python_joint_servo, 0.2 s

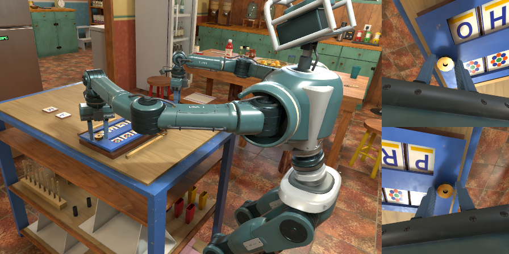R joints 88 12 -82 52 -96 95 -165, 601 -98 71, 1 -1 -100, 42 -91 1, 38. L joints 89 46 -84 61 -94 94 165, 575 381 71, 1 1 -100, -50 -87 -1, 38. Torso joints 336. Base. Camera -190 925 557, 51 -74 -43, -81 -59 7
right.servo_j([1.542, 0.207, -1.432, 0.908, -1.684, 1.657, -2.879])
right.gripper.move(0.038)
left.servo_j([1.550, 0.802, -1.468, 1.071, -1.638, 1.639, 2.886])
left.gripper.move(0.038)
torso.move(0.336)
base.move(0.000, 0.000, 0.000)

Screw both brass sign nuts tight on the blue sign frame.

right.servo_j([1.542, 0.207, -1.432, 0.909, -1.684, 1.657, -2.872])
right.gripper.move(0.018)
left.servo_j([1.551, 0.802, -1.468, 1.071, -1.638, 1.640, 2.878])
left.gripper.move(0.018)
